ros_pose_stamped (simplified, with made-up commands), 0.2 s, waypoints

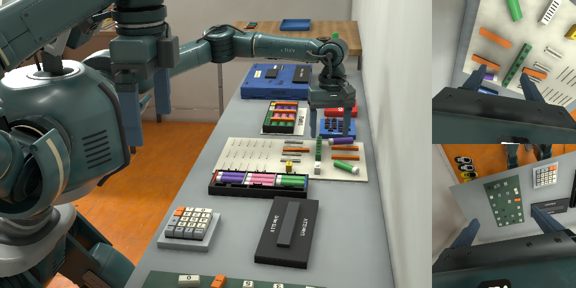R 318 -264 327, 0 0 -100, 0 100 0, 110. L 555 391 58, -1 -1 -100, -97 -24 1, 72. Base. Camera 564 -907 577, -21 89 -39, 98 22 -4
right_pose: {position: {x: 0.3185, y: -0.2642, z: 0.3273}, orientation: {x: 0.000, y: 1.000, z: 0.000, w: 0.000}}
right_gripper: {position: 0.1100}
left_pose: {position: {x: 0.5553, y: 0.3912, z: 0.0584}, orientation: {x: 0.788, y: -0.616, z: -0.002, w: 0.006}}
left_gripper: {position: 0.0719}
base: {forward: 0.0000, left: 0.0000, turn_left: 0.000}

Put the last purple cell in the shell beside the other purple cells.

right_pose: {position: {x: 0.3185, y: -0.2644, z: 0.3271}, orientation: {x: 0.000, y: 1.000, z: 0.000, w: 0.000}}
left_pose: {position: {x: 0.5790, y: 0.4253, z: 0.0573}, orientation: {x: 0.797, y: -0.604, z: 0.001, w: 0.001}}
base: {forward: -0.0002, left: 0.0002, turn_left: 0.000}
